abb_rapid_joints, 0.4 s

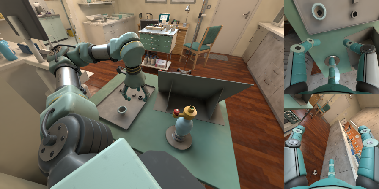R joints -2 126 -82 117 36 102 47, 295 -500 235, 90 43 -7, 42 -83 37, 142, tips 0 -82 147, 71 41 147, -71 41 147. L joints 118 84 -97 138 -123 124 55, 310 379 187, 12 5 -99, 72 68 13, 69, tips 0 42 147, 37 -21 147, -37 -21 146. Torso joints 305. Base. Head 50 42. Camera 76 64 547, 48 57 -67, 77 -64 0
T_ROB_R: MoveAbsJ [-1.9,126.1,-81.6,117.0,36.5,102.3,46.7], vmax, fine, tool0;
T_ROB_R: g_MoveTo 142.1;
T_ROB_R: Set_thumb [0.0,-81.8,146.7];
T_ROB_R: Set_index [70.7,40.8,146.7];
T_ROB_R: Set_middle [-70.7,40.8,146.7];
T_ROB_L: MoveAbsJ [117.8,83.5,-97.3,138.1,-123.4,123.7,54.6], vmax, fine, tool0;
T_ROB_L: g_MoveTo 68.7;
T_ROB_L: Set_thumb [0.0,42.4,146.6];
T_ROB_L: Set_index [36.8,-20.9,146.7];
T_ROB_L: Set_middle [-36.9,-21.0,146.5];
Set_torso [305.3];
Set_base [0.0,0.0,0.0];
Set_head [49.9,42.0];

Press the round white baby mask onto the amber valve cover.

T_ROB_R: MoveAbsJ [-2.0,126.1,-81.5,117.0,36.6,102.2,46.7], vmax, fine, tool0;
T_ROB_L: MoveAbsJ [111.5,100.7,-102.9,137.7,-133.1,120.7,48.6], vmax, fine, tool0;
T_ROB_L: g_MoveTo 68.8;
T_ROB_L: Set_thumb [0.0,42.4,146.5];
T_ROB_L: Set_index [37.0,-20.9,146.7];
T_ROB_L: Set_middle [-37.0,-20.9,146.4];
